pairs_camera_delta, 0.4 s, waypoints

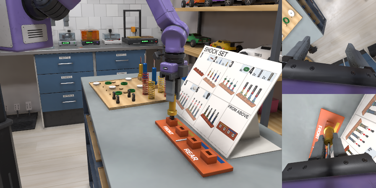R 111 9 871, 0 95 31, 67 -23 70, 23. L -464 -398 1431, 0 95 31, -88 -15 45, 94. Base. Camera 1220, 0 -95 -31

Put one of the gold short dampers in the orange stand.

R: position x=-1 y=+11 z=+3 grip=-23 | L: position x=+0 y=+0 z=+0 | base forward=+0 left=+0 turn_left=+0.0
